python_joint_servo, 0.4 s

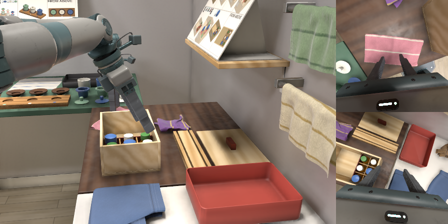R joints 108 62 -100 129 -103 76 -122, 570 -299 195, 43 5 -90, 18 -98 3, 84. L joints 85 50 -91 121 84 -85 56, 513 226 59, 1 -4 -100, -28 -96 3, 54. Torso joints 631. Base. Camera 476 -1122 532, 18 92 -35, 98 -19 0
right.servo_j([1.881, 1.090, -1.752, 2.252, -1.794, 1.335, -2.136])
right.gripper.move(0.084)
left.servo_j([1.483, 0.867, -1.597, 2.119, 1.470, -1.479, 0.975])
left.gripper.move(0.054)
torso.move(0.631)
base.move(0.000, 0.000, 0.000)

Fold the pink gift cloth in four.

right.servo_j([1.876, 1.237, -1.776, 2.181, -1.861, 1.286, -2.179])
right.gripper.move(0.087)
left.servo_j([1.489, 0.815, -1.615, 2.092, 1.471, -1.502, 0.784])
